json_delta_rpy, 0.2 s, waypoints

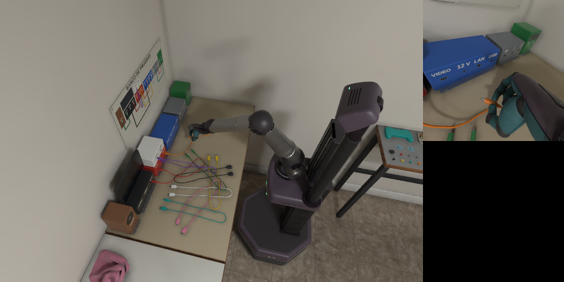R 625 -107 56, 31 20 -93, 53 -85 -1, 0, tips 18 35 106, 19 55 108, 6 45 63, -10 43 56, -22 42 51. Base. Camera 287 805 1220, 14 -61 -78, -97 -23 0

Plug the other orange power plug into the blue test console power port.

{"arm": {"position": {"x": 25.8, "y": 0.3, "z": -5.6}, "rotation": {"roll": -0.5, "pitch": -0.2, "yaw": -12.5}, "thumb": {"thumb_x": 0.6, "thumb_y": 7.2, "thumb_z": -3.5}, "index": {"index_x": 1.5, "index_y": -7.4, "index_z": -4.6}, "middle": {"middle_x": 0.0, "middle_y": 0.0, "middle_z": -0.1}, "ring": {"ring_x": 0.0, "ring_y": -0.3, "ring_z": 0.6}, "little": {"little_x": 0.2, "little_y": -0.5, "little_z": 0.2}}, "base": {"forward": 0.1, "left": 0.0, "turn_left": 0.0}}
